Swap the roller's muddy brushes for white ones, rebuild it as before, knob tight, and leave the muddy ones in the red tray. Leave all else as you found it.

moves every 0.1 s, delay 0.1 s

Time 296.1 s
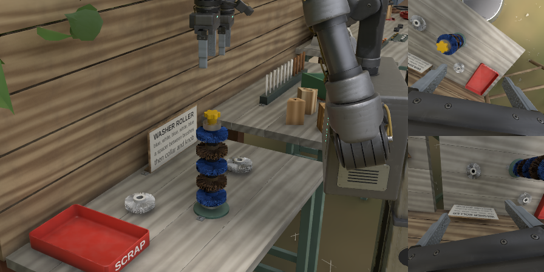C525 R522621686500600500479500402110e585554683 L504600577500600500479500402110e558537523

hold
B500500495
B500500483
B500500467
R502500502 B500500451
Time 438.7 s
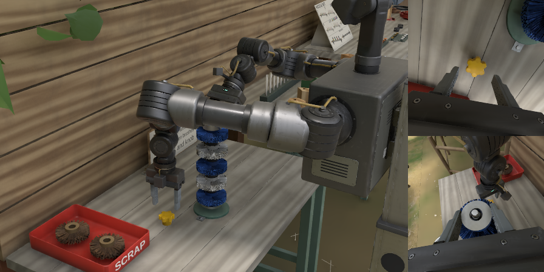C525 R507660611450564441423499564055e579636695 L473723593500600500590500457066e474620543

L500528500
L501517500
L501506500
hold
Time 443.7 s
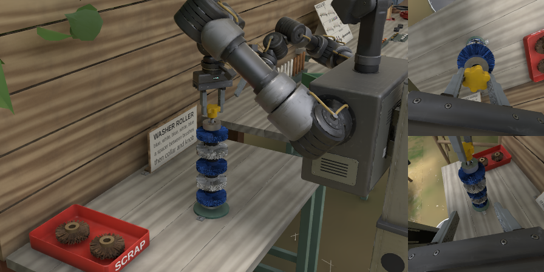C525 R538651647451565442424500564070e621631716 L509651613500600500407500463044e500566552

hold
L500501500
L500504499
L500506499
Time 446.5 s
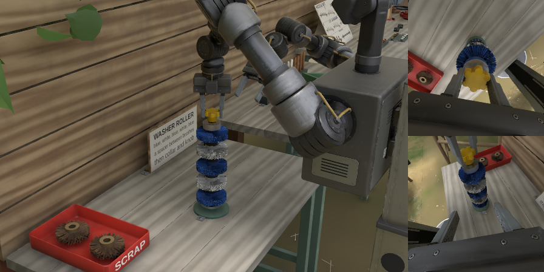C525 R538651647451565442424500565070e621631716 L509654613500600500596500471044e510557553

L500502500500558500500e497502499
L500502500500557500500
L500502500500557500500
L500502500500557500500e499501500
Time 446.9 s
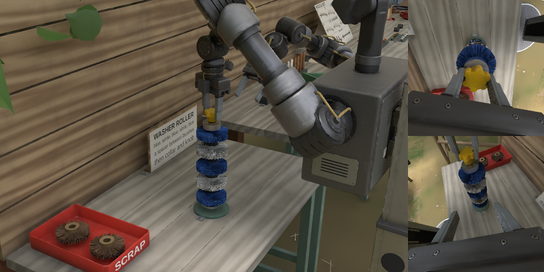C525 R538651647451565442424500565070e621631716 L509654613500600500546500411044e511556553

L500502500500558500500
L500502500500558500500
L500502500500554500500
L500502500500536500500
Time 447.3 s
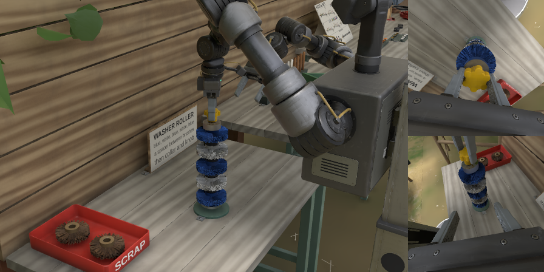C525 R538651647451565442424500565070e621631716 L509654613500600500471500404044e512555553

hold
L500502500500504500500
hold
hold
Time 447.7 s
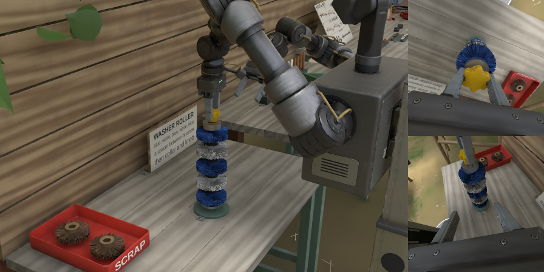C525 R538651647451565442424500565070e621631716 L509654613500600500459500409044e513555553

L500502500500500500516
hold
hold
hold
hold
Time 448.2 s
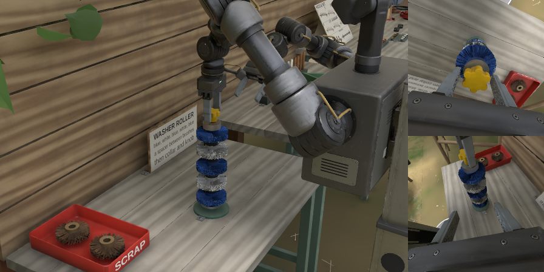C525 R538651647451565442424500565070e621631716 L509654613500600500459500409060e512555554

hold
L500499499500487500500
L500498500500464500500
L500498500500445500500
L500499500500438500500e491506498
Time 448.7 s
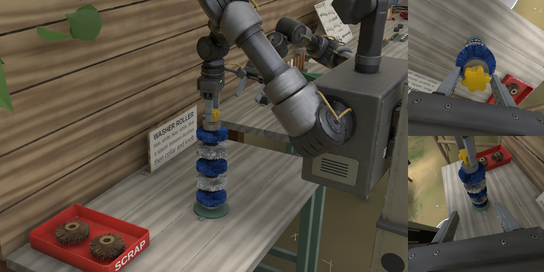C525 R538651647451565442424500565070e621631716 L509654613500600500488500401060e510557553

L500500499500437500500
L500499500500437500500
L500499500500437500500
L500500500500437500500
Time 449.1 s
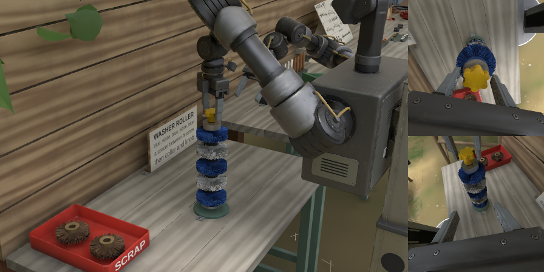C525 R538651647451565442424500565070e621631716 L509654613500600500569500427060e506560553

L500501500500438500500e491508499
L500500500500438500500
L500499500500437500500
L500500499500438500500
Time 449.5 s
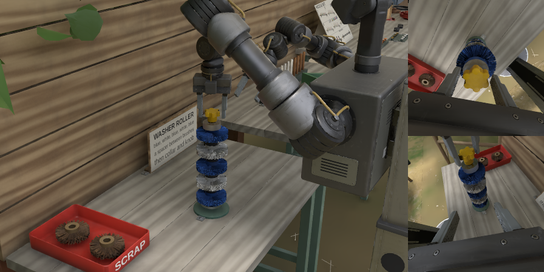C525 R538651647451565442424500565070e621631716 L509654613500600500600500506060e502564552

L500501499500437500500e493508500
L500501500500438500500
L501500500500437500500
L501499500500437500500
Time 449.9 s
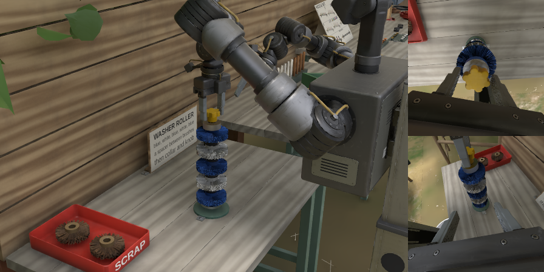C525 R538651647451565442424500565070e621631716 L509654613500600500560500580060e499567552

L500500500500437500500e494508502
L499500500500437500500e498504502
L500500500499437500500e501499501
L501499500500437500500
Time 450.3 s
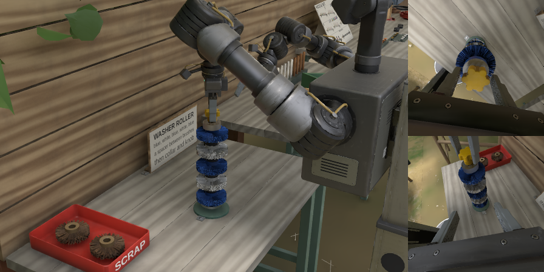C525 R538651647451565442424500565070e621631716 L509654613500600500477500597060e497569553

L501500500500438500500e502498500
L500501499500437500500e502498500
L499500499500437500500
L500499500500437500500e500500500
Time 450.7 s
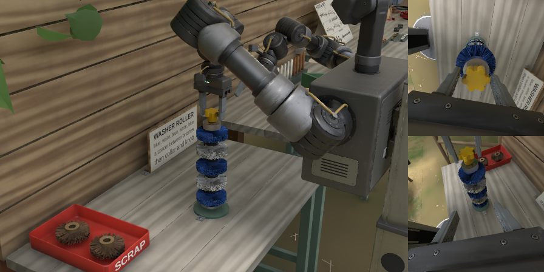C525 R538651647451565442424500565070e621631716 L509654613500600500411500545060e497569553

L500500500500449500460
L500500500500474500460e502497500
L500500500500492500460
L500499500500499500460
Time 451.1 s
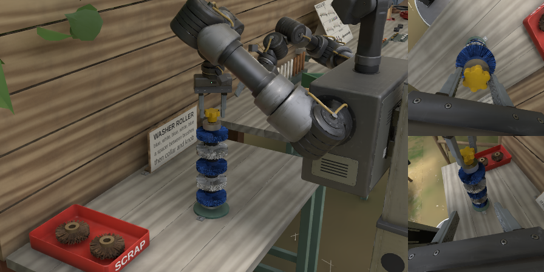C525 R538651647451565442424500565070e621631716 L509654613500600500400500490045e497569553

L500499500500500500490
L500499500500501500490
L500499500500514500490
L500500500500536500500
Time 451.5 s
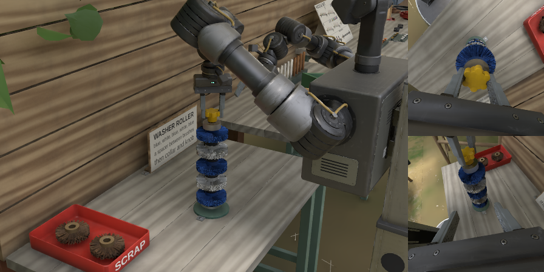C525 R538651647451565442424500565070e621631716 L509654613500600500400500496044e498569553

L500500500500554500500e507491499
L500500500500561500500
L500500500500562500500
L500500500500563500500e509490499
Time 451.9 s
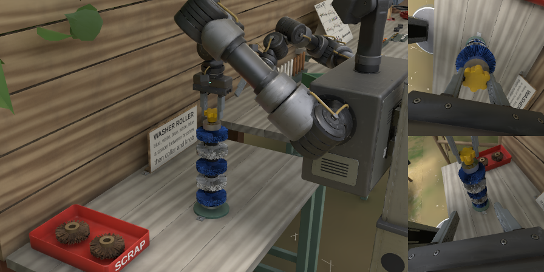C525 R538651647451565442424500565070e621631716 L509654613500600500427500568044e500566553

L500500500500564500500
R500500500 L500500500500563500500
L500500500500562500500
L500500500500563500500e511489501
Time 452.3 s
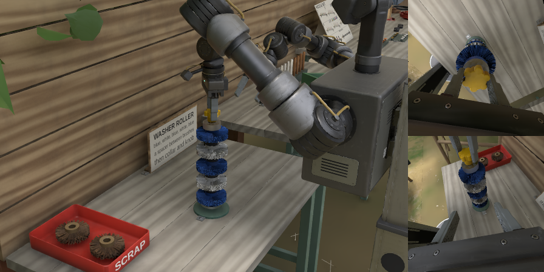C525 R538651647451565442424500565070e621631716 L509654613500600500506500600044e503562552

L500500500500563500500
L500499500500563500500
L500499500500562500500
L500499500500562500500e513490501
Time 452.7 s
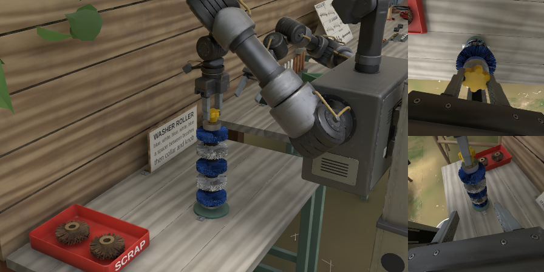C525 R538651647451565442424500564070e621631716 L509654613500600500580500560044e507558553

L500499500500563500500e509493501
L500499500500563500500e504497500
L500499500500563500500
L500499500500563500500e500500500
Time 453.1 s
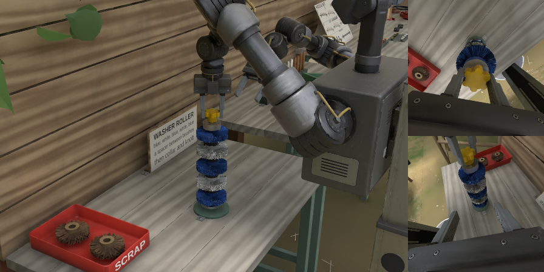C525 R538651647451565442424500565070e621631716 L509654613500600500597500476044e510556553

L500499500500562500500
L500499500500562500500e497502499
L500499500500563500500
L500499500500563500500e498501499
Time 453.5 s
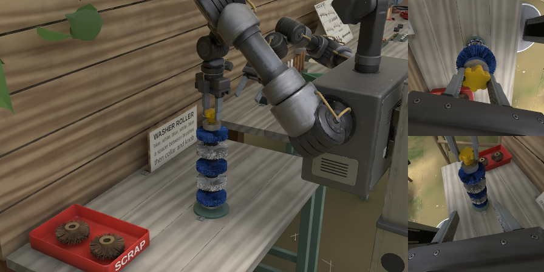C525 R538651647451565442424500565070e621631716 L509654613500600500545500411044e510557553

L500499500500563500500
L500499500500563500500
L500499500500550500500
L500499500500526500500
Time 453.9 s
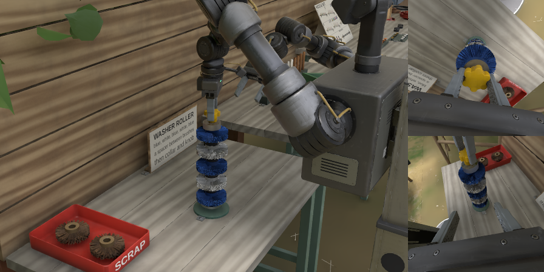C525 R538651647451565442424500565070e621631716 L509654613500600500465500406044e512555553

hold
L500499500500501500500
hold
L500499500500500500516
hold
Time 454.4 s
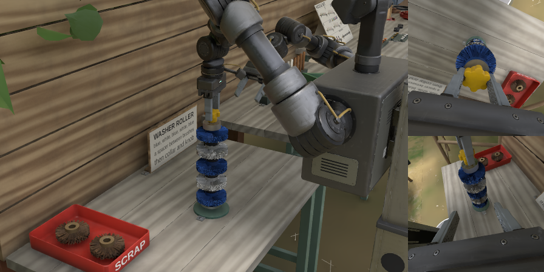C525 R538651647451565442424500565070e621631716 L509654613500600500459500409044e512555554

hold
hold
L500500499500496500500
L500500499500476500500
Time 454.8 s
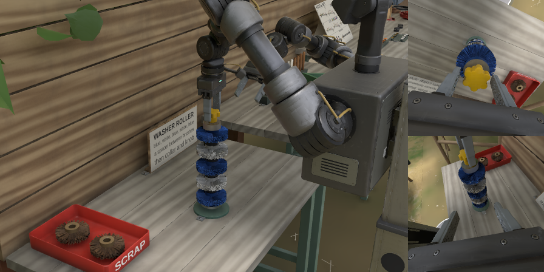C525 R538651647451565442424500565070e621631716 L509654613500600500459500409060e512555553

L501500500500454500500
L500500500500441500500
L500501500500438500500
L500500500500438500500e490508498
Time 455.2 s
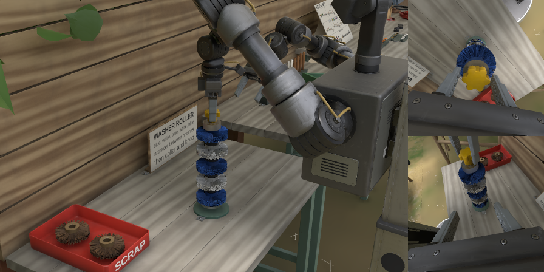C525 R538651647451565442424500565070e621631716 L509654613500600500521500402060e508558553

L500500500500438500500
L500499500500437500500
L500500500500437500500e491508499
L500500500500437500500
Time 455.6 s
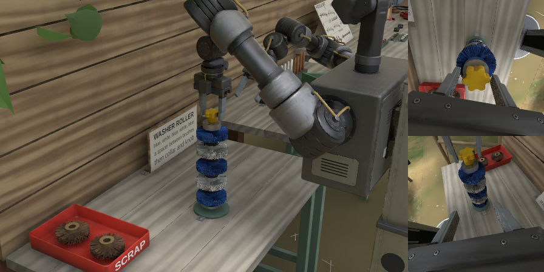C525 R538651647451565442424500565070e621631716 L509654613500600500588500453060e504562553

L500500499500437500500
L501500499500438500500
L500500500500438500500e493508500
L500500500500437500500
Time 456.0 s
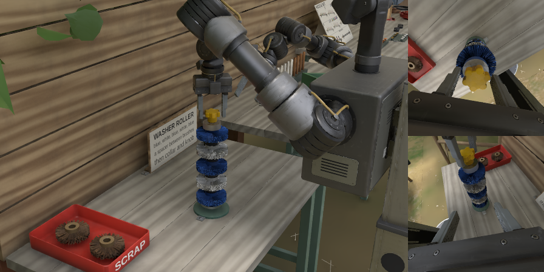C525 R538651647451565442424500565070e621631716 L509654613500600500593500537060e500566552

L500500500500437500500
L500500500500437500500
L500500500500437500500e494508502
L500500500499438500500e499502502
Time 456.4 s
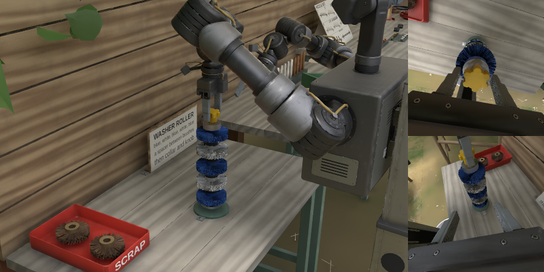C525 R538651647451565442424500565070e621631716 L509654613500600500531499595060e497570553

L501500500499437500500e502498501
L501500500500437500500
L500500500500437500500e500500500
L499500499500438500500e501498500
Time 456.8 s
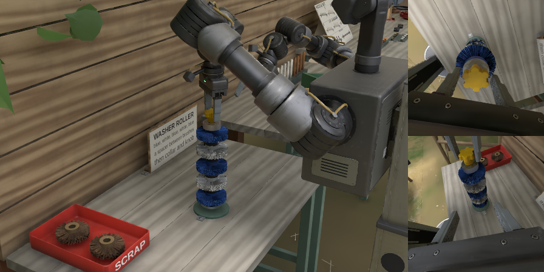C525 R538651647451565442424500565070e621631716 L509654613500600500447500585060e497570553

L500500499500437500500
L501500500500437500500e501499500
L500500500500442500460
L500499500500462500460e502498500
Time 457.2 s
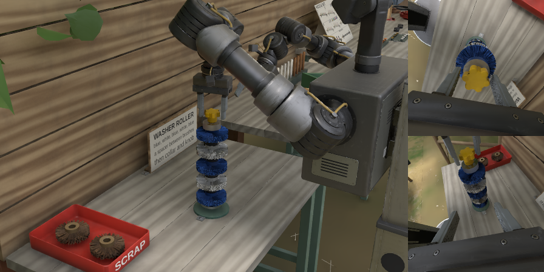C525 R538651647451565442424500565070e621631716 L509654613500600500401500514060e497569553

L500500500500483500460
L500500500500497500460
L500500499500500500490
L500500499500500500490
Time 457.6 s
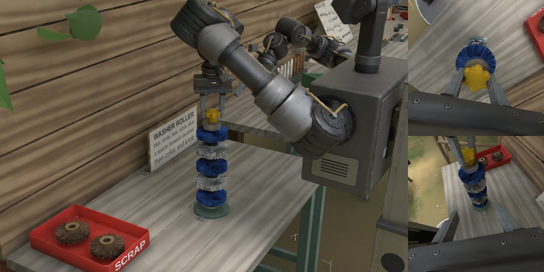C525 R538651647451565442424500565070e621631716 L509654613500600500400500490044e497569553

L500500499500504500490
L500500499500525500500
L500500499500547500500
L500500499500560500500e508491500
